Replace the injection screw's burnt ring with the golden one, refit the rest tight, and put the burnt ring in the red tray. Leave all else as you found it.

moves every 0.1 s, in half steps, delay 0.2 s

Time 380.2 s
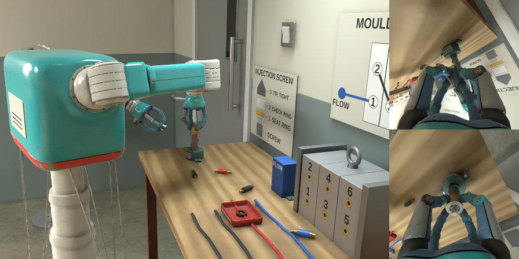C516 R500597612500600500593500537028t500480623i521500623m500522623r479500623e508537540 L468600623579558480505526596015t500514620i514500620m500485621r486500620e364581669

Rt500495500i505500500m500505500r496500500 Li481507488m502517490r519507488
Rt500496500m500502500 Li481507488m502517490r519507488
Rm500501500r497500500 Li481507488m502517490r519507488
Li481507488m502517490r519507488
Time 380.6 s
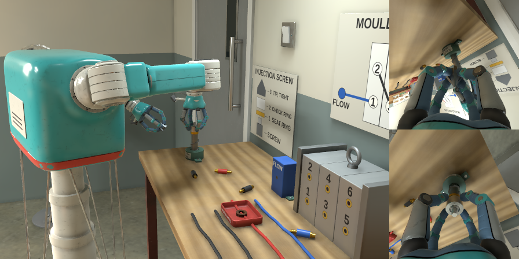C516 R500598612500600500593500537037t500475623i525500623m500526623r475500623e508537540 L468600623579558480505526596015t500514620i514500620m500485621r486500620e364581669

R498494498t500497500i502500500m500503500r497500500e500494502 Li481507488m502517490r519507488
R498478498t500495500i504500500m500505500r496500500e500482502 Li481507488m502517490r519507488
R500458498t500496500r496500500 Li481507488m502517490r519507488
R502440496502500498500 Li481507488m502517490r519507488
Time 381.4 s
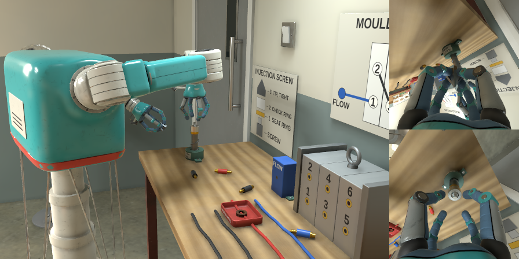C516 R502584610504600504593495537048t500469623i530500623m500531623r469500623e510529536 L468600623579557480505526596015t500514620i514500620m500485621r486500620e364581669

R542490449522500476500 L514478493503500514500i481507488m502517490r519507488
R544494447524500476500e538484419 L524466492506500522500i481507488m502517490r519507488
R544494447524500474500 L531460490506500530500i481507488m502517490r519507488
R542494447524500474500 L535454487508500533500t500483489i478506485m502521487r522507485
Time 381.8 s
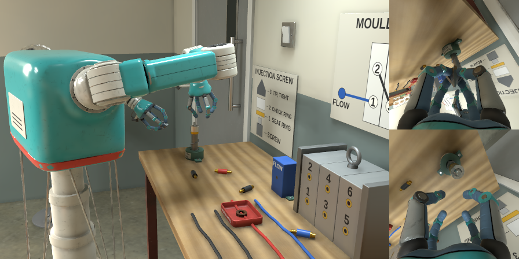C516 R512581600521596520590474534048t500469623i530500623m500531623r469500623e520525519 L471597622574565482503524597015t500514620i514500620m500485621r486500620e373577671

R542496445524500474500 L535452487508500533500t500481486i475506482m502524484r525506482
R544496445524500474500 L535452487508500533500t500478484i472506479m502526481r528506479
R544494447524500474500 L537454487508500533500i472506479m502526481r527506480
R544494447524500476500 L539460485508500533500t500479485i472506479m502526481r527506480
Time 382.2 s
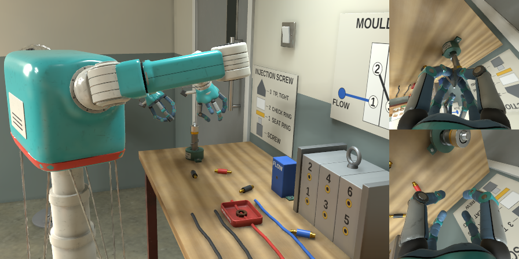C516 R522580589539585537583451527048t500469623i530500623m500531623r469500623e525524501 L478588620555582486497518598014t500513620i514500620m500486620r486500620e396566671

R544494449524500476500 L541466485508500533500i472506479m502526481r527506480
R541496451522500476500e501510426 L543472485508500533500i472506479m502526481r527506479
R537496453522500476500 L547478485508500533500i472506479m502526481r527506479
R529494464519500481500 L549488482508500533500i472506479m502526481r527506480
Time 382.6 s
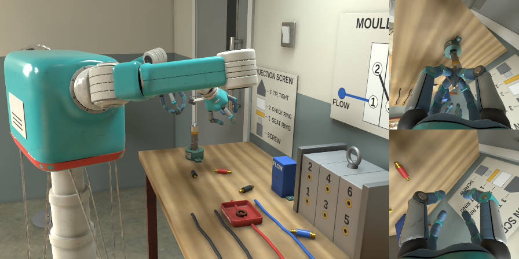C516 R532579578553569550572433516048t500469623i530500623m500531623r469500623e526527484 L487581617533594492494511599014t500513620i514500620m500486620r486500620e416554664

R522496474511500487500 L553494482508500533500i472506479m502526481r527506480
R511496487506500494500 L549498484508500529500i472506479m502526481r527506480
R502496496 L539504487506500526500i472506479m502526481r527506480
L525516492505500516500i472506479m502526481r527506480
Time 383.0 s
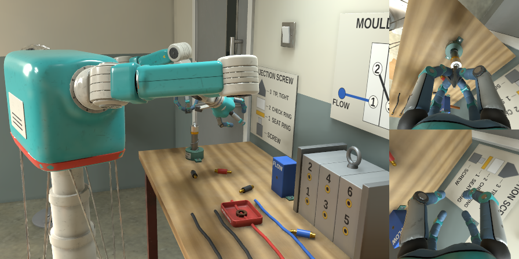C516 R537578573559558557565424510048t500469623i530500623m500531623r469500623e525530475 L497580613508600498492503600014t500513620i514500620m500486620r486500620e432544649

L514522495503500508500i472506479m502526481r527506480
L504518500i472506479m502526481r527506480
Li472506479m502526481r527506480
Li472506479m502526481r527506480
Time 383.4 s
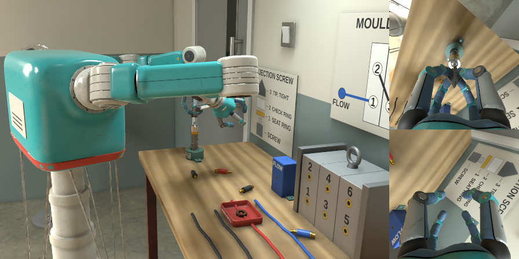C516 R537578573559557557565424509048t500469623i530500623m500531623r469500623e525530474 L501584612500600500492500600014t500513620i514500620m500486620r486500620e436544642

R498498498 L498496498i472506479m502526481r527506480
Li472506479m502526481r527506480
L498506498i472506479m502526481r527506480
L498516498t500480486i472506479m502526481r527506480
L498520498i472506479m502526481r527506480
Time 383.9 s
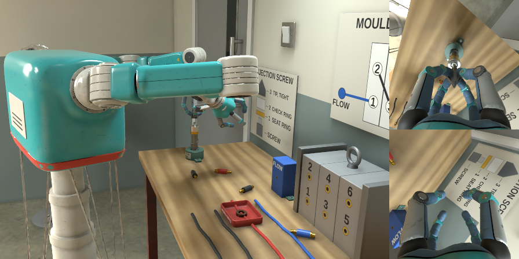C516 R537578572559558557565424509048t500469623i530500623m500531623r469500623e525530474 L501584612500600500492500600014t500513620i514500620m500486620r486500620e436544642

L500518498i472506479m502526481r527506480
L498512498i472506479m502526481r527506480
Li472506479m502526481r527506480
Li472506479m502526481r527506480
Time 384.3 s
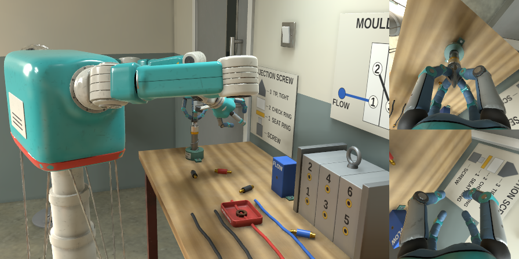C516 R537578572559558557565424510048t500469623i530500623m500531623r469500623e525530474 L501589612500600500492500600014t500513620i514500620m500486620r486500620e436547642

Li472506479m502526481r527506480
Li472506479m502526481r527506480
L500498498i472506479m502526481r527506480
L500502498500502500500i472506479m502526481r527506480
L498502498500536500500i472506479m502526481r527506480
L500498498500578500500i472506479m502526481r527506480
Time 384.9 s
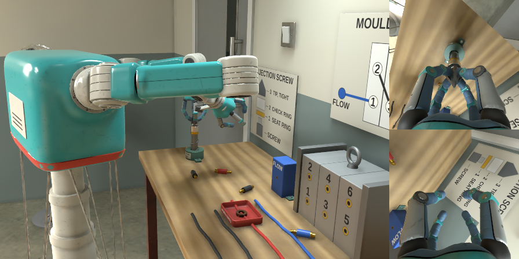C516 R537578573559558557565424510048t500469623i530500623m500531623r469500623e525530474 L501590612500600500493500600014t500513620i514500620m500486620r486500620e436547642

L500498498502604500500i472506479m502526481r527506480
L498498498500610500500i472506479m502526481r527506481
L498498498500610500500i472506479m502526481r527506481
L498498498500608498500i472506479m502526481r527506480
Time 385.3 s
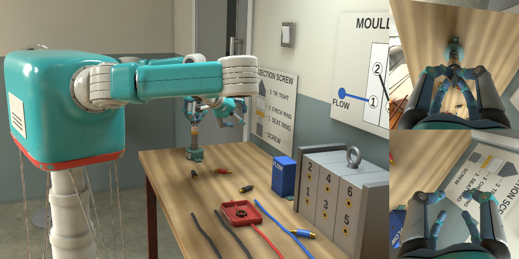C516 R537578572559558557565424509048t500469623i530500623m500531623r469500623e525530474 L501590612500600500557500582014t500513620i514500620m500486620r486500620e436545643

L498498498500608498500i472506479m502526481r527506481
L498498498502610500500i472506479m502526481r527506481
L498498498502610500500i472506479m502526481r527506481
L498498498500610500500i472506479m502526481r527506481
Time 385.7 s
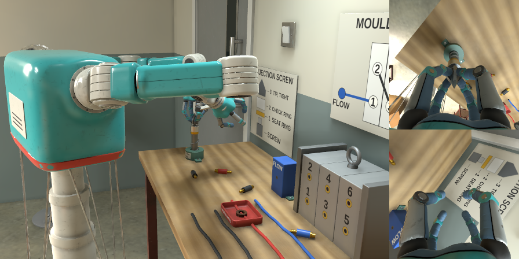C516 R537578573559558557565424510048t500469623i530500623m500531623r469500623e525530474 L501590612500600500599500516014t500513620i514500620m500486620r486500620e436543643

L498498498500610500500i472506479m502526481r527506481
L498498498500610500500i472506479m502526481r527506481e500500500
L498498498500610498500i472506479m502526481r527506481
L498498498500610498500i472506479m502526481r527506481
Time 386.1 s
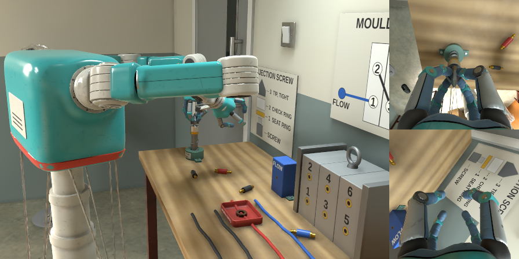C516 R537578572559558557565424509048t500469623i530500623m500531623r469500623e525530474 L501590612500600500579500439014t500513620i514500620m500486620r486500620e436542643

L498498498502610498500i472506479m502526481r527506481
L498498498502608500500i472506479m502526481r527506481
L498498500500608500500i472506479m502526481r527506481
L498498500500610500500i472506479m502526481r527506481
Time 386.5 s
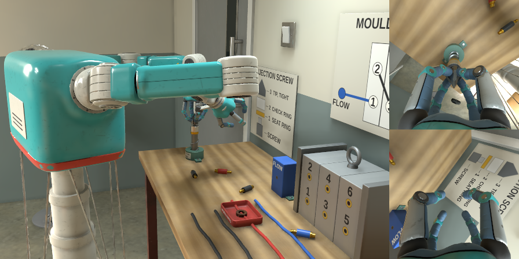C516 R537578572559558557565424509048t500469623i530500623m500531623r469500623e525530474 L501590612500600500511500401014t500513620i514500620m500486620r486500620e436541644

L498498500500610498500i472506479m502526481r527506481
L498498500500610498500i472506478m502526481r527506481
L498498500500610500500i472506478m502526481r527506481
L498498500502610500500t500482489i475504482m502523485r524504484
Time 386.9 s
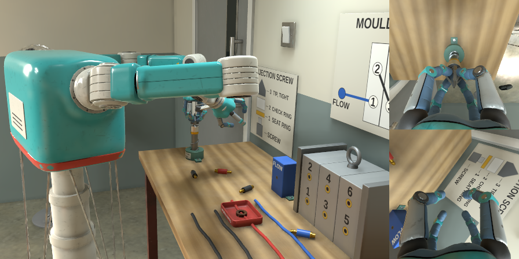C516 R537578572559558557565424509048t500469623i530500623m500531623r469500623e525530474 L501590612500600499435500424014t500513620i514500620m500486620r486500620e436540644

L498498498502608498500t500492496i489502494m501511495r511502495e500504500
L498498500500606498500t500501500i501500500m500499500r499500500
L500498500500584500500t500502500i502500500m500498500r498500500
L500498498500554500500t500503500i502500500m500498500r498500500
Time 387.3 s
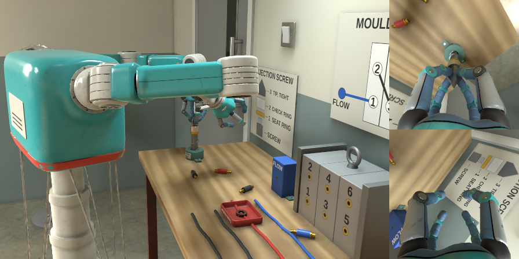C516 R537578572559558557565424509048t500469623i530500623m500531623r469500623e525530474 L501590612500600500400500493016t500514620i515500620m500485621r485500621e436540644

L498498498500528500500t500503500i503500500m500497500r497500500
Lt500503500m500497500r497500500
Lt500501500
Lt500504501i504500501m500496501r496500501
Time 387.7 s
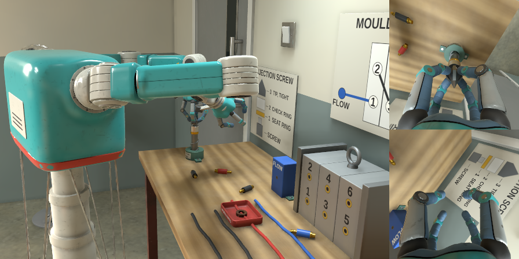C516 R537578573559558557565424510048t500469623i530500623m500531623r469500623e525530475 L501590612500600500402500519023t500518621i518500621m500482621r482500621e436539644

Lt500505502i505500502m500495502r495500502
L500496500500488500500t500505502i506500502m500495502r495500502
L500496500500474500500t500504501m500496501
L498496498500442500500t500502501r497500501
L498498498500410500500
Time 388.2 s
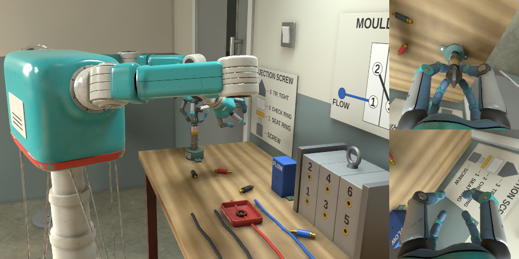C516 R537578572559558557565424510048t500469623i530500623m500531623r469500623e525530475 L501590612500600500401500513034t500524622i523500622m500477623r477500622e436539644

L498498498500392500500t500501500
L498496498500388500500
L498496498500388500500
L498496500500388500500e500510500
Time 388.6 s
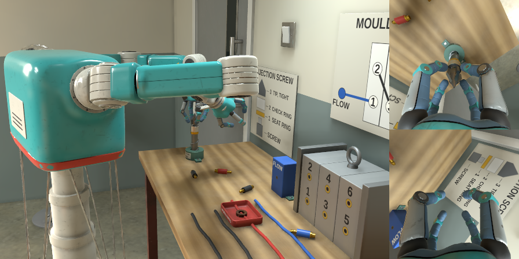C516 R537578572559558557565424509048t500469623i530500623m500531623r469500623e525530474 L501590612500600500414500449037t500525623i525500623m500475623r475500623e436539644

L498496500498388500500
L500496500498386500500
L500496500500386500500
L498498498500388500500
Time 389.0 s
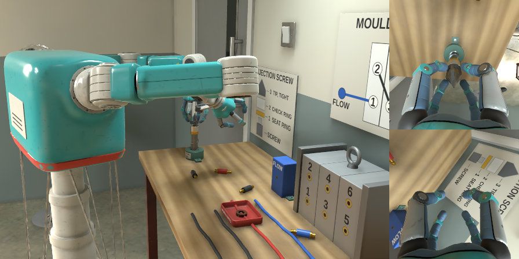C516 R537578572559558557565424510048t500469623i530500623m500531623r469500623e525530474 L501590612500600499479499402038t500526623i525500623m500475623r474500623e436541644

L498498498500388500500
L498496498500388500500
L498496498500388500500
L498496498500386500500e500512498
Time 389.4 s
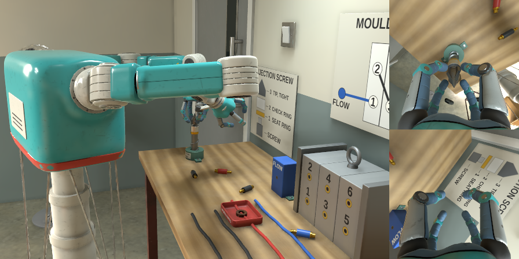C516 R537578572559558557565424509048t500469623i530500623m500531623r469500623e525530474 L501590612500600500559500419038t500526623i525500623m500475623r474500623e436541644

L498498500500386500500
L498498500498388502500
L500496498498388500500
L500496498500388500500
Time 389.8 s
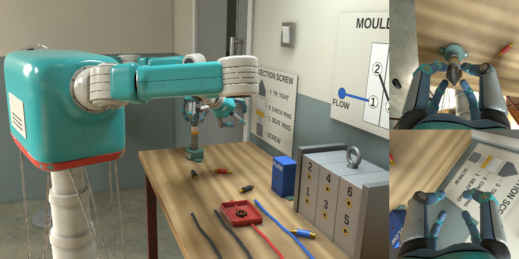C516 R537578572559558557565424509048t500469623i530500623m500531623r469500623e525530474 L501590612500600500599500490038t500526623i525500623m500475623r474500623e436543643

L498496498500388500500
L498496498500386502500t500498500i499500500m500501500r502500500
L498498500500386502500t500490500i490500500m500510500r511500500
L498498500500390500500t500489500i489500500m500511500r512500500
